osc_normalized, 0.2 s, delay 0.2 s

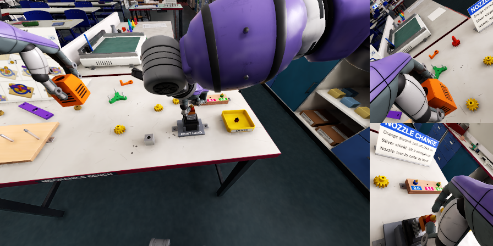R 507 23 97, 7 -4 -100, 88 -47 9, 11, tips 17 29 106, 17 65 108, 7 44 68, -10 40 62. L 427 320 207, 0 0 -100, -97 -24 0, 45, tips 16 -18 125, 24 -78 126, 6 -78 125, -10 -44 55. Camera 196 9 379, 66 8 -75, 12 -99 0

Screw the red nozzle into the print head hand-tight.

[0.004, 0.008, -0.007, -0.003, 0.010, 0.610, 0.81, 0.000, 0.012, -0.001, -0.001, -0.007, -0.003, 0.000, 0.000, 0.000, 0.000, 0.000, 0.000, 0.000, 0.000, 0.000, 0.000, 0.000, 0.000, 0.39, 0.000, 0.000, 0.000, 0.000, 0.000, 0.000, 0.000, 0.000, 0.000, 0.000, 0.000, 0.000]
